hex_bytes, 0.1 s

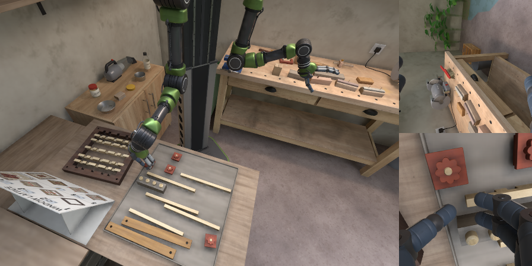R -234 807 491, 11 99 -4, 92 -12 -38, 19, tips 0 -19 145, 12 18 146, -12 17 146. L 712 565 904, 87 42 -27, -40 91 13, 126, tips 0 75 145, 12 -74 147, -12 -74 147. Base. Camera 882, 3 75 66, 100 -4 0

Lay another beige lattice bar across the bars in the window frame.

7F0932829806832673D8A800800800800800800800800800800800800800800800000800800800800800800800800800800800800
